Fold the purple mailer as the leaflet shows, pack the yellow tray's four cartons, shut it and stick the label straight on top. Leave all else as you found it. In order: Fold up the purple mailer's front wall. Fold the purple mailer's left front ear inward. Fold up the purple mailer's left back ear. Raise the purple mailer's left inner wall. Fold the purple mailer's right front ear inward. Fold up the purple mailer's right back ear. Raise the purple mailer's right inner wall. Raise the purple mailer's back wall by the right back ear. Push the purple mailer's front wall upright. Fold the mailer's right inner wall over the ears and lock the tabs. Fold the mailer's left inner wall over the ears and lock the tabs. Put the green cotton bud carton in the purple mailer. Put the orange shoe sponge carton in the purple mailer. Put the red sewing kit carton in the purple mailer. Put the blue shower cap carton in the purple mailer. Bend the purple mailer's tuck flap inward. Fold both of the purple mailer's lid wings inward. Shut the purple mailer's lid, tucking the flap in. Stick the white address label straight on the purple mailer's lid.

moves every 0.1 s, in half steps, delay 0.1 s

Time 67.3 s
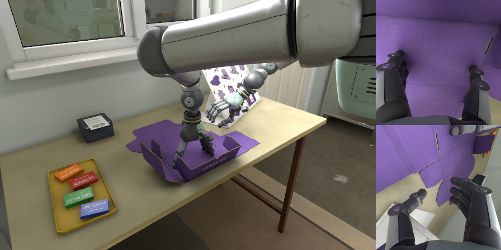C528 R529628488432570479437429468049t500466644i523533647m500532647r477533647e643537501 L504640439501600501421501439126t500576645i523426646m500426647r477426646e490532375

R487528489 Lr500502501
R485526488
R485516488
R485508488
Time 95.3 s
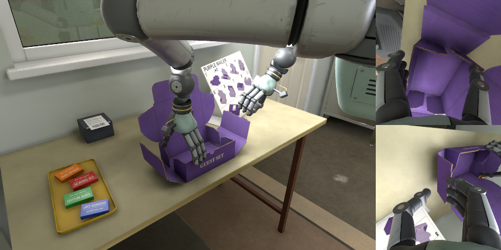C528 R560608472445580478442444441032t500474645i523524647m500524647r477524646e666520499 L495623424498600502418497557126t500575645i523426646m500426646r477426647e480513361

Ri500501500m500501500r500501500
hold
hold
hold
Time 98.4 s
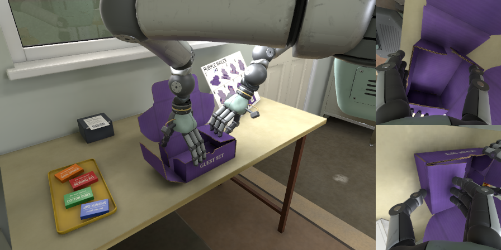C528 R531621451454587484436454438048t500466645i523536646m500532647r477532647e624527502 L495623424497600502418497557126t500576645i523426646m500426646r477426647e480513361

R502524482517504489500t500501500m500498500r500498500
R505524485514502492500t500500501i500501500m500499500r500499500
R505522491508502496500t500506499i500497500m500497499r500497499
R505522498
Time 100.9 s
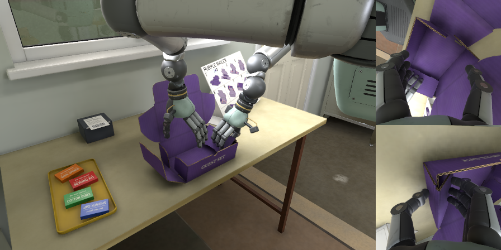C528 R533632449460591495431466436038t500472644i523532646m500528646r477526646e613531499 L498613431512599502409510541116t500568646i523436647m500435647r477433647e480511363

L509484527502482490500t500495500i500504500m500505500r500506500
L509482527502482488500t500493500i500505500m500505500r500508500
L508484524502482488500t500490500r500505500
L507484526502482488500t500491499i500504500m500505500r500505500
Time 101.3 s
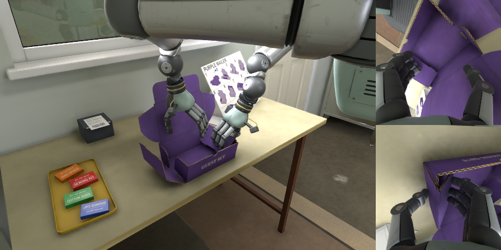C528 R533632449460591495431466436038t500473644i523532646m500528646r477526646e613531499 L499610438520598506406518528103t500562646i523442647m500441647r477440647e481512364

L510486525502484490500t500493499i500505500m500505500r500506500
L512488526502484490500t500494499i500505500m500505500r500505500
L515494523502482488500t500494500i500505500m500505500r500505500
L520498522502482488500t500494500i500505500m500505500r500505500
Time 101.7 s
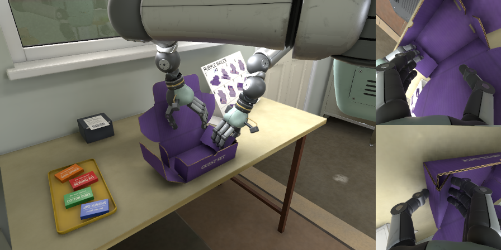C528 R533632449460591495431466436038t500473644i523532646m500528646r477526646e613531499 L502607444528596510405526516089t500553645i523447647m500446647r477446647e482514366

L523502519502482488500t500494500i500505500m500505500r500506500
L527504520502482488500t500494500i500505500m500505500r500505500
L525506520502482490500t500494500i500505500m500506500r500506500
L525506520502482490500t500494500i500505500m500505500r500505500
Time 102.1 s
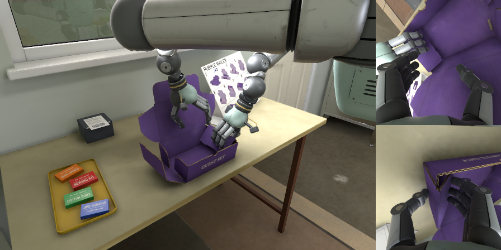C528 R533632449460591495431466436038t500473644i523532646m500528646r477526646e613531499 L506608449534593515406534503077t500547645i523453647m500452646r477452647e482518366

L525504520502482488500t500494500i500506500m500506500r500506500
L525504518502484488500t500494500i500505500m500505500r500505500
L525504518502484488500t500496500i500506500m500506500r500506500
L527504520502482488500t500496500i500505500m500505500r500505500
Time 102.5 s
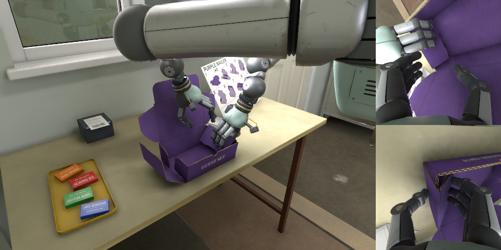C528 R533632449460591495431466436038t500473644i523532646m500528646r477526646e613531499 L512609453540589521410542491064t500541645i523459647m500459646r477459647e483523366

L525504520502482490500t500495500i500506500m500506500r500506500e504516501
L525504518502482490500t500495500i500505500m500505500r500505500
L525504520502482488500t500495500i500506500m500506500r500506500
L525504520502482488500t500495500i500505500m500505500r500505500
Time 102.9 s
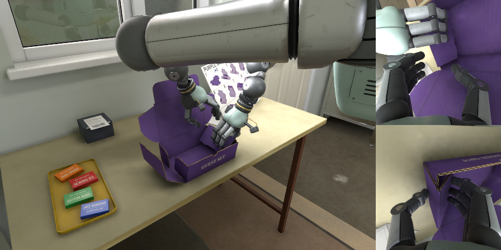C528 R533632449460591495431466436038t500473644i523532646m500528646r477526646e613531499 L517610458544586528416550479054t500536645i523465647m500465646r477465647e483527366

L527504520502482488500t500494500i500506500m500506500r500506500
L527504518502484488500t500495500i500505500m500505500r500505500
L525506518502484488500t500494500i500506500m500506500r500506500
L525506518502482490500t500495500i500505500m500505500r500505500
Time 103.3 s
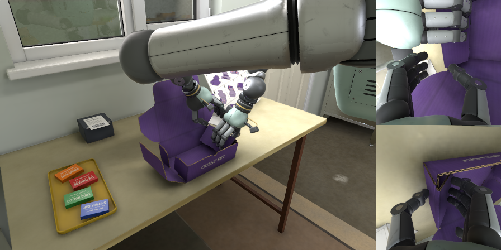C528 R533632449460591495431466436038t500473644i523532646m500528646r477526646e613531499 L523611463547581535424558469042t500531645i523471647m500471647r477471647e484532365

L527504520502482490500t500494500i500505500m500506500r500506500
Ri500496499 L527502520504482489500t500495500i500505500m500505500r500505500
L524504517504482489500t500495500i500505500m500505500r500505500
L517504512501486492500t500495500i500505500m500505500r500505500
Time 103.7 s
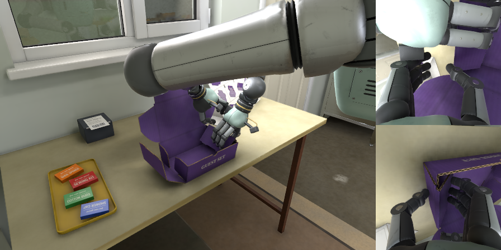C528 R533632449460591495431466436038t500473644i523532646m500528646r477526646e613531499 L528612468549576543434564461030t500525645i523477647m500477647r477477647e485538365

L512502507500492494500t500494498i500503499m500503499r500503499
L507500505t500485495i500508498m500507498r500508498
Lt500499500i500501500m500500501r500501500
Lt500494498i500504499m500503499r500504499
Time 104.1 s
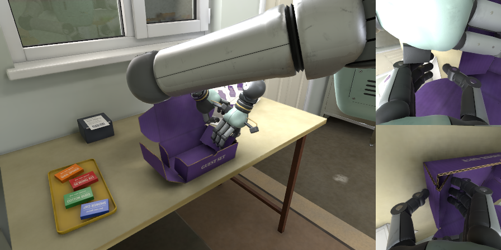C528 R533632449460591495431466436038t500473644i523532646m500528646r477526646e613532499 L530613469549574545439567457015t500515643i523483646m500483645r477483646e486542364

L501498498t500505502i500498501m500499501r500498501
hold
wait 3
L499498497
hold
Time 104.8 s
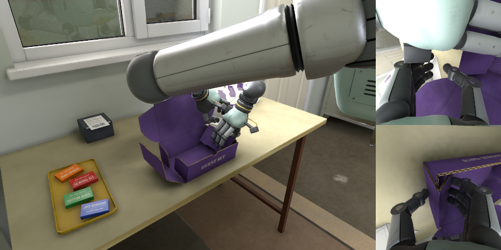C528 R533632449460591495431466436038t500473644i523532646m500528646r477526646e613532499 L530612469549574545439567457019t500519644i523482646m500482647r477482646e486542364

hold
hold
L503506497
L503514497
R506506502 L501522496
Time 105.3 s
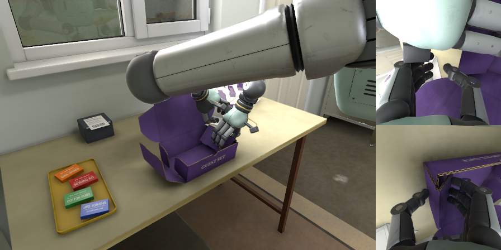C528 R533632449460591495431466436038t500473644i523532646m500528646r477526646e613532499 L530613469549574545439567457019t500519645i523482646m500482647r477482646e486542364

L500528494
R508508503 L502528494500502500500
R510508502 L501522496
R510508502 L501516496
